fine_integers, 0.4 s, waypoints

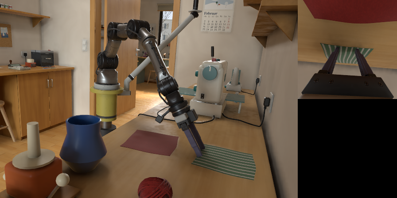R 602 192 16, 38 39 -84, -72 69 0, 52. Camera 1186 -254 341, -90 38 -22, 38 92 6
60239,19221,1616,-10249,23863,2978,5210

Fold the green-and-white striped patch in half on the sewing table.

60105,19187,917,-10255,23881,2973,4206
